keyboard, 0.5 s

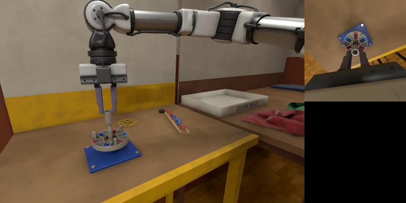R -123 127 390, 0 100 1, 97 0 26, 23. Base. Camera 265, 0 26 96, 100 0 0

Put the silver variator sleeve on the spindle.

> d1 f26 s1 x6
